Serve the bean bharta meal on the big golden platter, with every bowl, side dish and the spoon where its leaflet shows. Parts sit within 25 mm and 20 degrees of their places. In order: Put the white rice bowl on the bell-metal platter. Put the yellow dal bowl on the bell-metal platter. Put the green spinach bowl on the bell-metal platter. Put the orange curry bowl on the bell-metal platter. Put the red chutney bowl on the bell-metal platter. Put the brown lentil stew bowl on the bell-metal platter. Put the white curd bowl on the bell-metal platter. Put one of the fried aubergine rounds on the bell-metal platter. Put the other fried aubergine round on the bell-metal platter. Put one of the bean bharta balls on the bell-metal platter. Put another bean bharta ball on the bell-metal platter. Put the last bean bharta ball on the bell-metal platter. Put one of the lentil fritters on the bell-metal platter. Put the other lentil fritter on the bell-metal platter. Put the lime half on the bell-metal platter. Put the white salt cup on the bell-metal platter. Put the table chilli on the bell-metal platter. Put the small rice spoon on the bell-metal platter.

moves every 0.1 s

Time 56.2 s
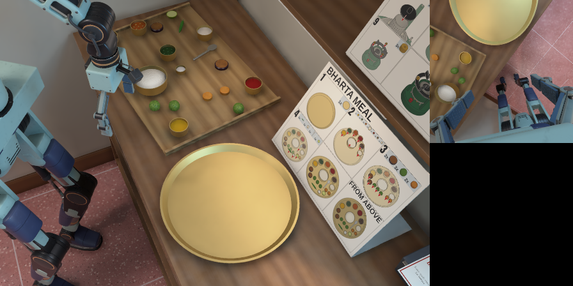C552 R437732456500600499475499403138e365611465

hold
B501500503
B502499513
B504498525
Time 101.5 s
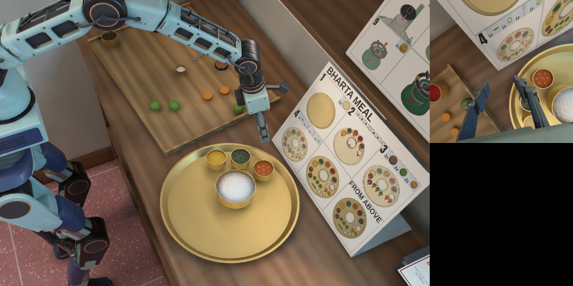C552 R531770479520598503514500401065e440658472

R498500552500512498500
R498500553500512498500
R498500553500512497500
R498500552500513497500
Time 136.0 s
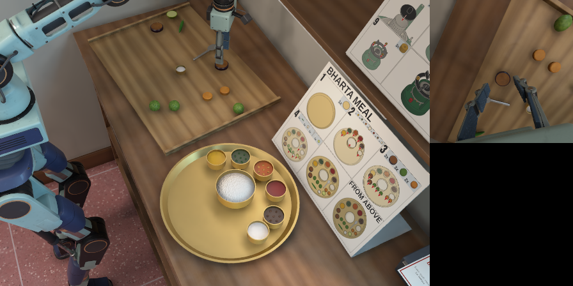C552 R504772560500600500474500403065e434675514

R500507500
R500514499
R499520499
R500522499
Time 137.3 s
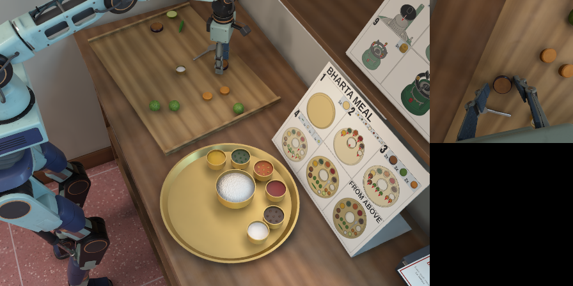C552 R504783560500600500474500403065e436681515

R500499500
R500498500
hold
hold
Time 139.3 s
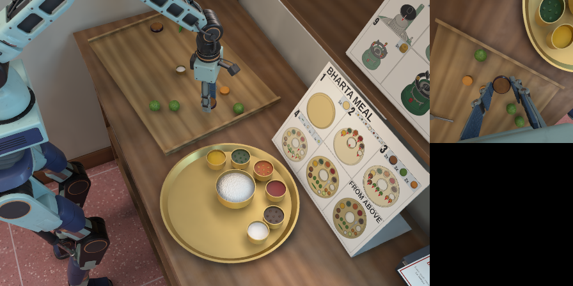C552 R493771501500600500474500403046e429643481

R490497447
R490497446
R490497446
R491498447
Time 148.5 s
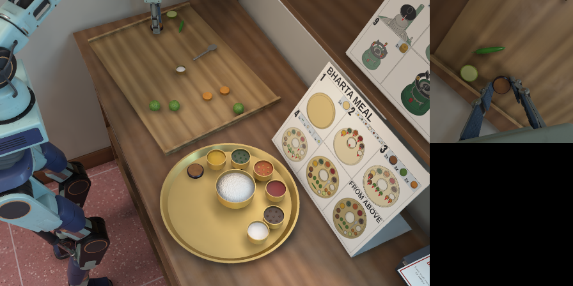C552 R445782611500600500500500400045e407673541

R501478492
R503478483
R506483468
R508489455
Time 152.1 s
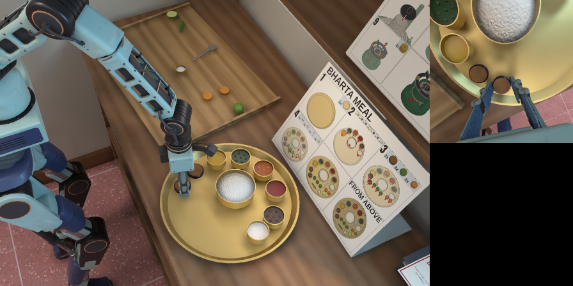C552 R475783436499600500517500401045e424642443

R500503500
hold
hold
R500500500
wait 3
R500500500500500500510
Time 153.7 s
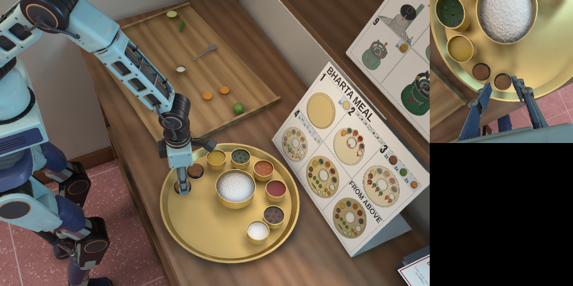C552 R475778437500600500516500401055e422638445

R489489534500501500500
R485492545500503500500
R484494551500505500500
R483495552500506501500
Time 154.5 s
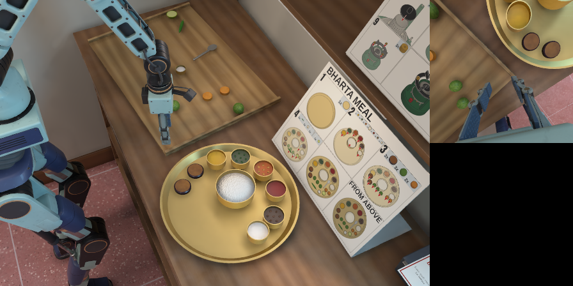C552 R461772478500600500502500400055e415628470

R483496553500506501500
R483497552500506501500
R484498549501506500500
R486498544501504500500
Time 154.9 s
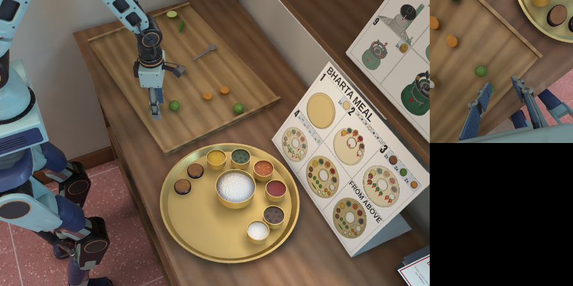C552 R455771498500600499495499400055e410626484

R490499532500502501500
R494501519500501501500
R497501508501501500500
hold
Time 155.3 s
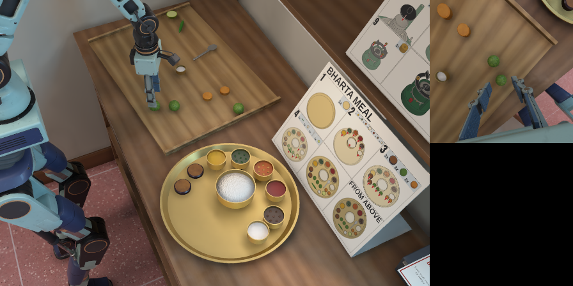C552 R451771510500600500491500400055e409626489

R500500499
hold
hold
R499506501500500500497
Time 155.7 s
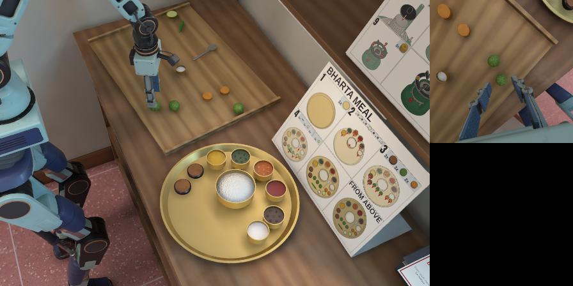C552 R451771510500600500491500400055e409626489

R498512503
R499518503
R500522501
R500519500
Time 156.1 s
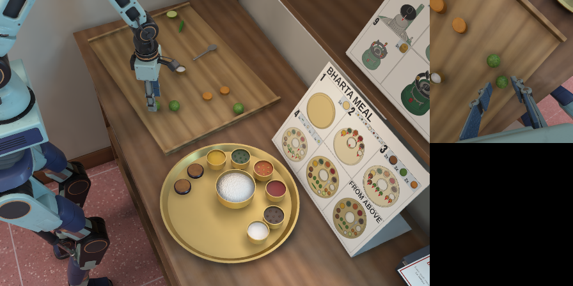C552 R450777511500600500491500400052e414630492

R500513500
R500506500
hold
hold
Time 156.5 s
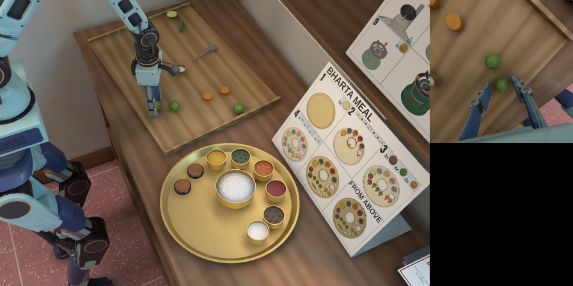C552 R450782511500600500491500400052e416633493

R500500500500500500479
hold
hold
hold
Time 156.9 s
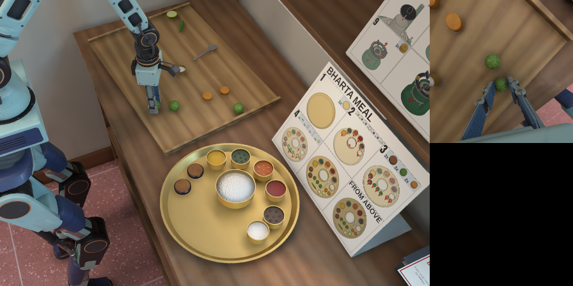C552 R451782511500600500491500400034e416633493

hold
hold
R500492500
R500485500500499500500
R501483495
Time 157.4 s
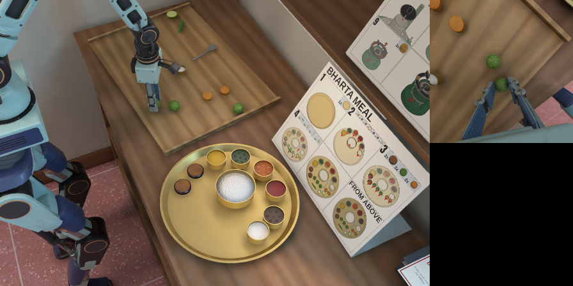C552 R451780511500600500491500400034e414631492

R505485488
R511489476
R516493464500501500500
R519497456500502500500
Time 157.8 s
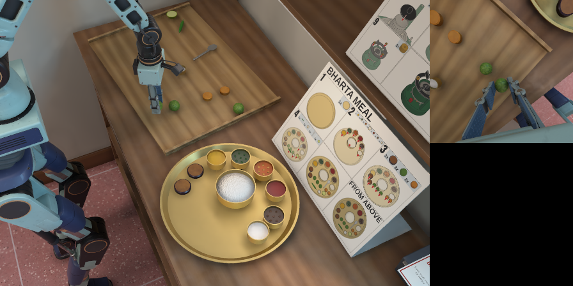C552 R455774501500600500491500400034e413628484

R520499453500503500500
R520500452500504500500e510504470
R521500452500503500500
R521500451500503500500
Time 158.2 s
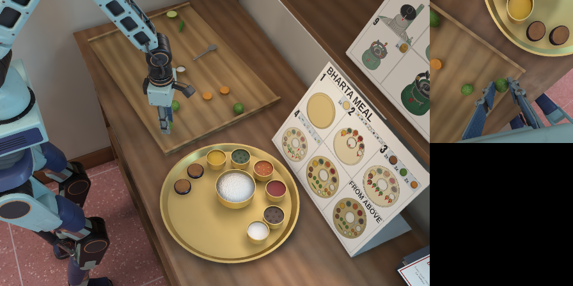C552 R464773480500600501486500401034e417629471

R521500452499503500500
R520500452499503500500
R520500452500503499500
R521500452500504499500
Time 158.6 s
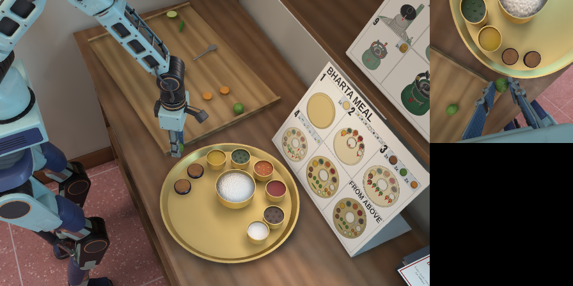C552 R471773462499600500483500402034e420633460

R521500452
R521500452499503500500
R520500451500504500500
R520501452500503499500
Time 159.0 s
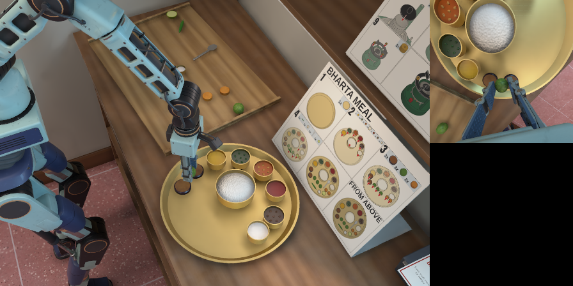C552 R481773438499600500477500403034e424638450

R520502453499502499500
R518505459499502499500
R515509466
R509514478
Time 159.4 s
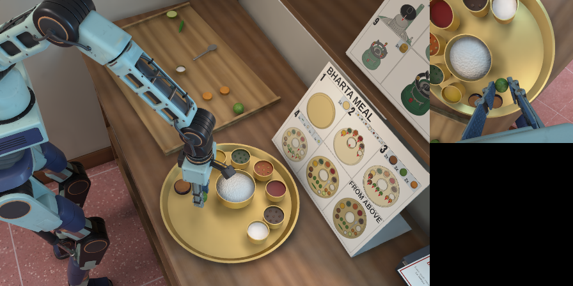C552 R489776420500600500474500403034e427646441

R504518491
R501516498
R500512500
R500506500
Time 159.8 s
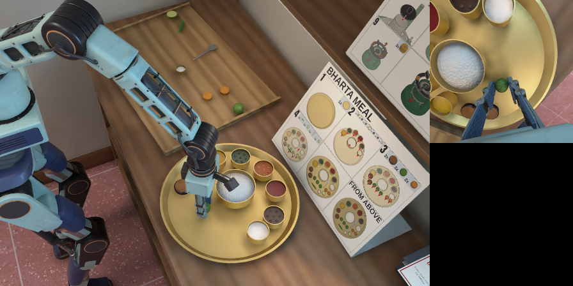C552 R490782417500600500474500403034e430651439

hold
R500500500
hold
R500500500500500500509
hold
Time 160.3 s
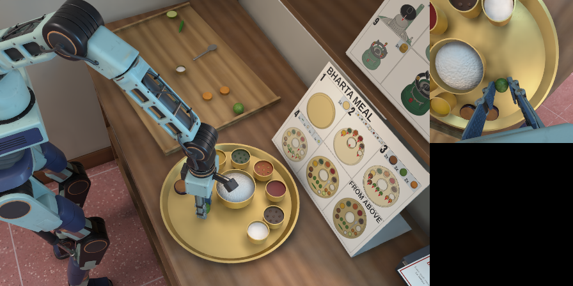C552 R490783417500600500474500403034e430651439

hold
hold
R500499500
R500492500
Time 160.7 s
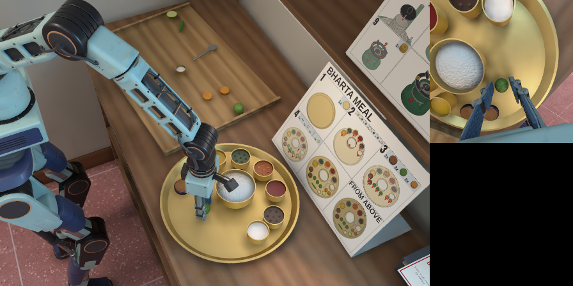C552 R490783417500600500474500403043e430651439

R500485501
R498480506
R496479514
R494482528501501500500
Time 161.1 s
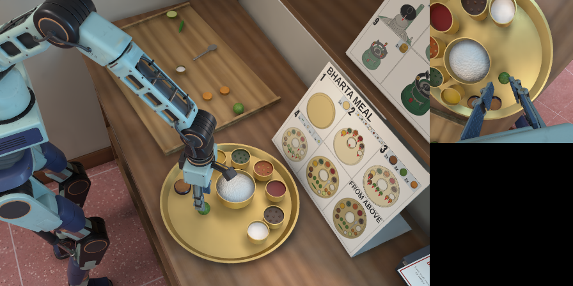C552 R489774421500600500474500403043e427646441

R490488541501502501500
R488494548500502501500
R487497550500503501500e494485524
R487498551500503501500e494487524
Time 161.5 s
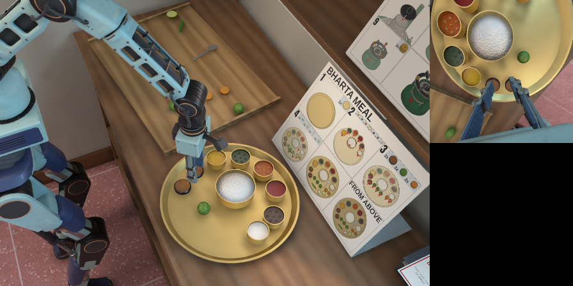C552 R485772440500600500471500404043e424638451

R487499551500503500500
R487499552500503500500
R487499551500503501500
R487499551501503501500
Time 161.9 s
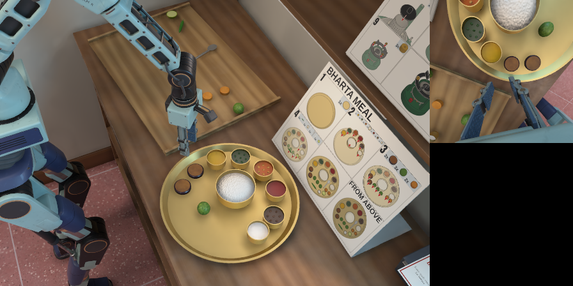C552 R478771465500600500466499406043e422634464

R487499550501503500500
R487498550500503500500
R487499551500503501500
R488499551501503501500
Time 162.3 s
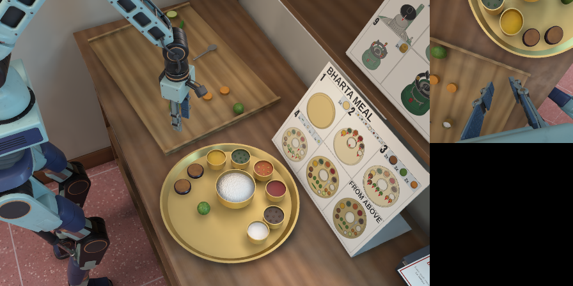C552 R473770487500600500462500408043e419631476

R488499550501503500500
R488499548500503500500
R488500544500502501500
R491502533
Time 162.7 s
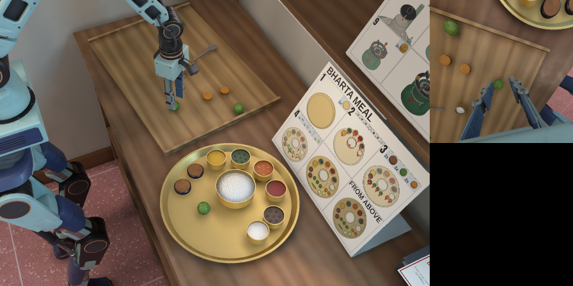C552 R467770507500600500458500409043e416631488

R495503521501501500500
R498501510
hold
hold
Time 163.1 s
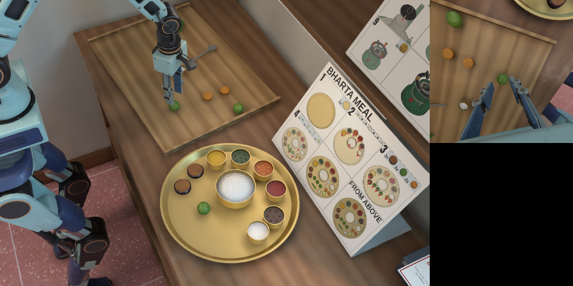C552 R467771511500600500457500410043e415632491

hold
hold
R499506500500500500509
R498513500
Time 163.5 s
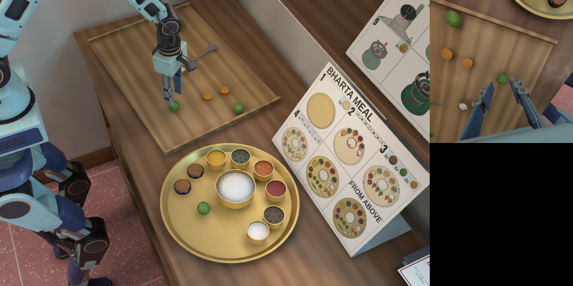C552 R466772511500600500457500410046e416632491

R499520501
R499522500
R500519500
R500513500
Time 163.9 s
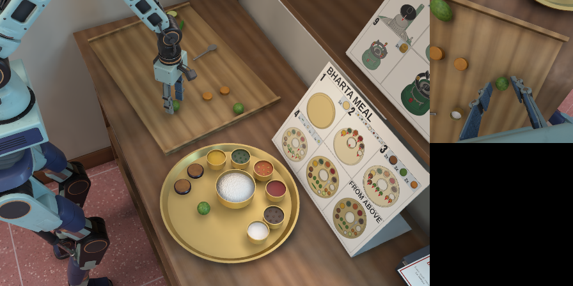C552 R466781511500600500457500409052e421637493

R500506500
hold
hold
R500500500500500500480
hold
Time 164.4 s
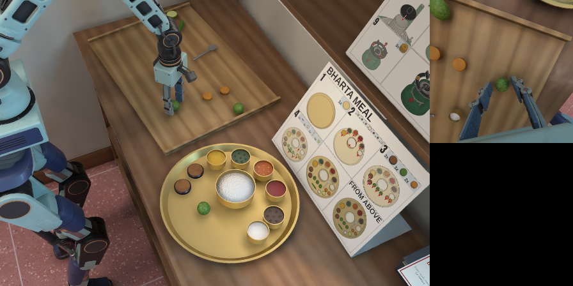C552 R466782511500600500458500409052e421638493

hold
hold
hold
hold
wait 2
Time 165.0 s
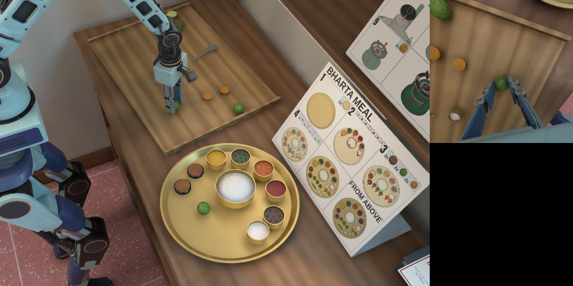C552 R466782511500600500458500409034e421638493

R500492500
R500484499
R502481493
R503485485499500500500
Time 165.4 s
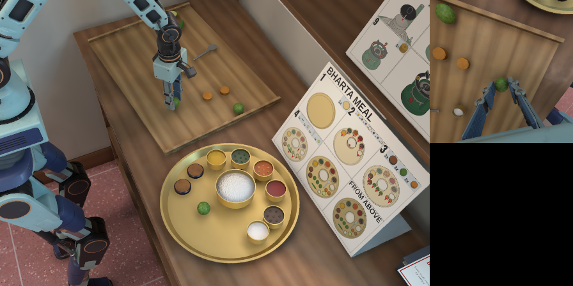C552 R466777511500600500458500409034e419634491

R507490471499502500500
R509494458500505500500
R512497449500509500500
R513499446500511500500e506500471
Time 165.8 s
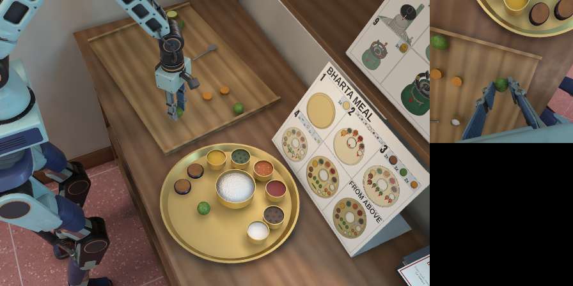C552 R470773493500600500451500413034e419632483

R513500448500512500500
R512500446500512500500
R512500446500512500500
R512500447499512500500
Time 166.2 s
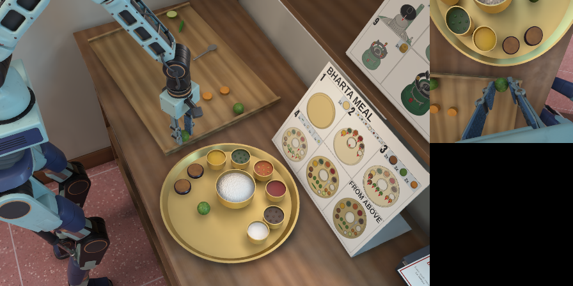C552 R476773470500600500436500423034e422633471

R513500446499512500500
R513500446500512499500
R512501446500512500500
R513501447499511500500
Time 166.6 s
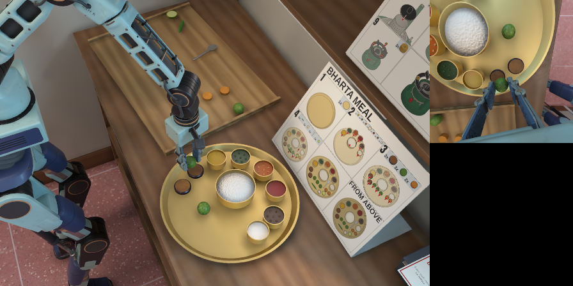C552 R480773449500600500424500435034e425637460

R512505452499508500500
R510508459500504499500
R506514472500502499500
R503518487
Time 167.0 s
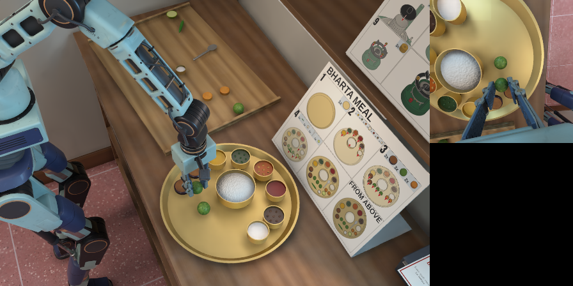C552 R485776429500600500418500442034e428643451

R501517498
R500512500
R500506500
R500502500
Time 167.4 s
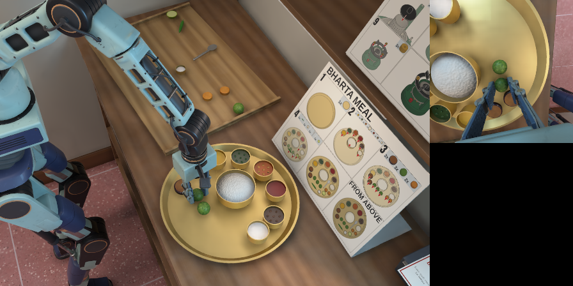C552 R485782428500600500418500443034e431647450

hold
hold
R500500500500500500509
hold
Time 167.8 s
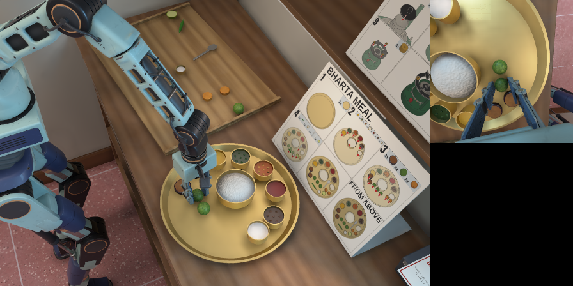C552 R485783428500600500418500443041e431647450

hold
hold
R500498500
R500491500
R500483501
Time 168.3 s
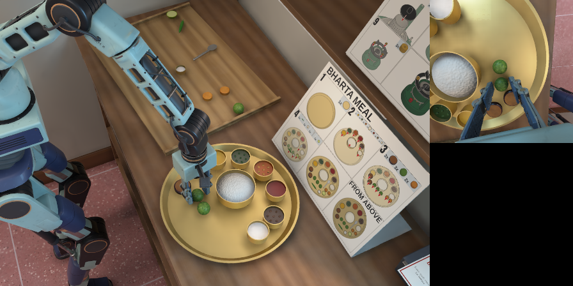C552 R485781428500600500418500443043e430646451

R502475505
R505470512
R511473526
R515482539
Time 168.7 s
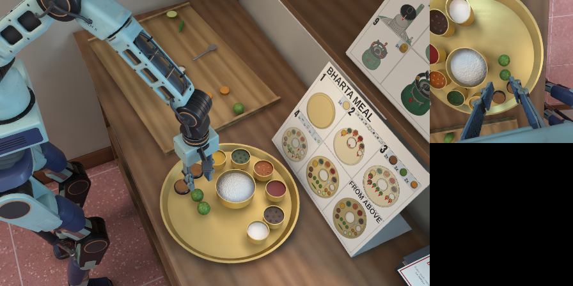C552 R488769433501600500418500443043e426640456

R518491547500500501500
R520497549e507505521
R520501551
R520502551
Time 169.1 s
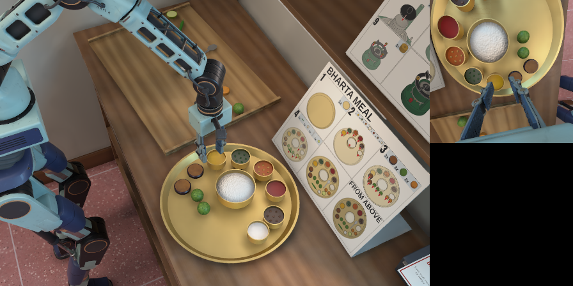C552 R495767452500600499418500443043e429641466

R520503549
R520503549501500500500
R520503550
R520502550
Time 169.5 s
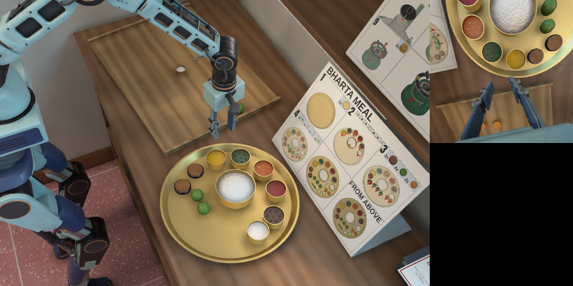C552 R505768477499600500418499443043e433647477

R520502550
R520503550
R519504548
R518504543
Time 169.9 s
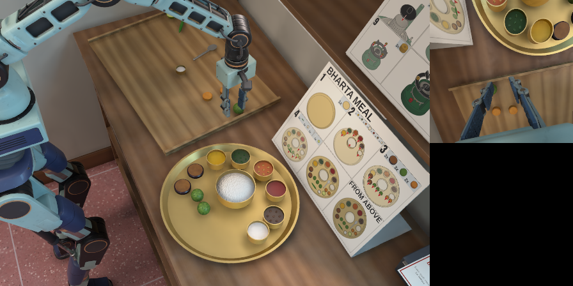C552 R512769496500600500418499443043e437656487

R514503533
R509503521
R504502509
hold
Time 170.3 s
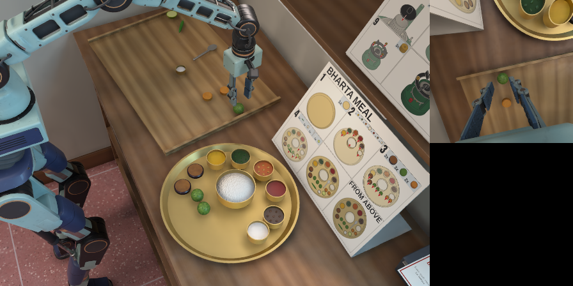C552 R517771508500600499418500443043e439663492

hold
hold
hold
R499506499500500500509
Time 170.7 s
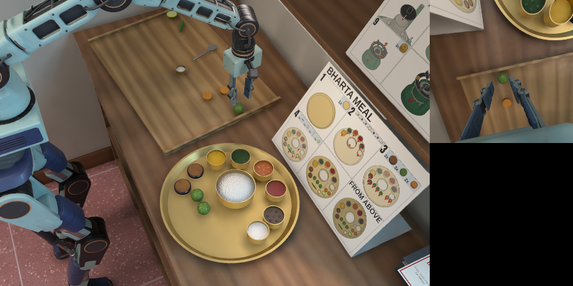C552 R517771508500600500418500443043e439663492

R498512498
R499519498
R500522499
R499519500
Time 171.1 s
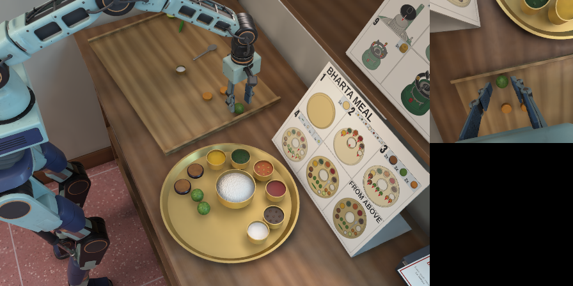C552 R517777508500600500418500443052e441666492

R500513500500500500500
hold
R500502500
hold
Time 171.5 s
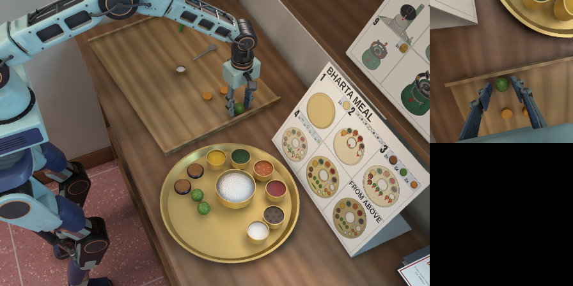C552 R517782508500600500418500443052e441669492

hold
R500500500500500500480
hold
hold
hold
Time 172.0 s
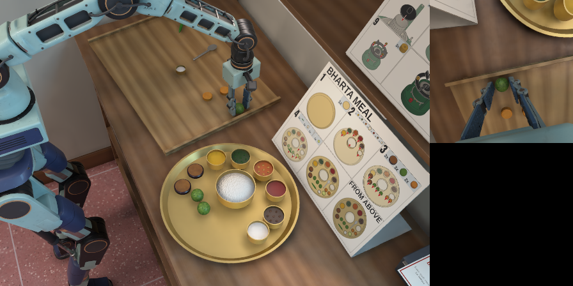C552 R517782508500600500418500443041e441668492

hold
hold
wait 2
R500492500
R500483499
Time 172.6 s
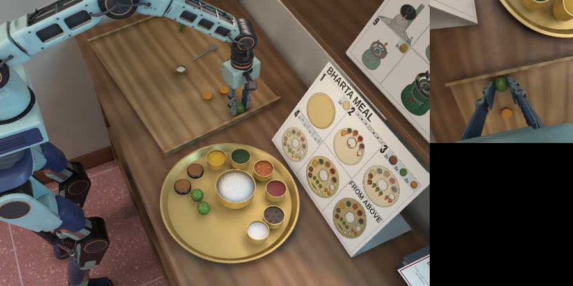C552 R516782508500600500418500443034e441668492

R499478493
R497478485
R493481470
R490486457
